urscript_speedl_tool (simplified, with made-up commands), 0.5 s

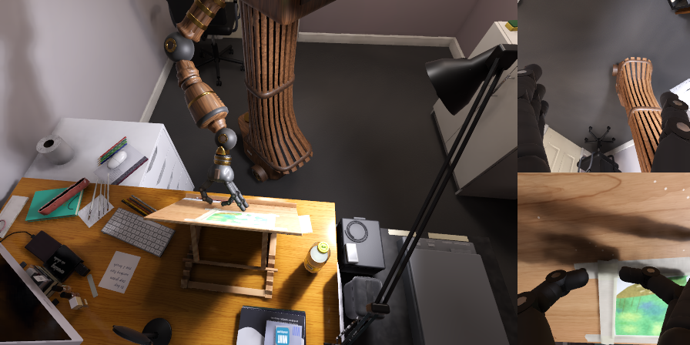R -175 855 392, -17 61 -78, 98 2 -20, 31, tips 0 -25 129, 23 103 129, 0 23 131, -23 101 131. L 668 448 1034, 0 100 0, -78 0 -63, 126, tips 0 76 145, 23 -74 147, 0 -74 147, -23 -74 147. Camera 1752, -3 85 52, 100 3 0

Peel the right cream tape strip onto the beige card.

right: speedl(in_tool([0.001, 0.011, 0.026, -0.14, -0.04, 0.09]), a=5)
right: rq_move(191)
right: set_thumb([0.000, 0.000, 0.000])
right: set_index([0.000, 0.000, 0.000])
right: set_middle([0.000, 0.000, 0.000])
right: set_ring([0.000, 0.000, 0.000])
left: speedl(in_tool([0.000, 0.000, 0.000, 0.00, 0.00, 0.00]), a=5)
left: rq_move(0)
left: set_thumb([0.000, 0.000, 0.000])
left: set_index([0.000, 0.000, 0.000])
left: set_middle([0.000, 0.000, 0.000])
left: set_ring([0.000, 0.000, 0.000])
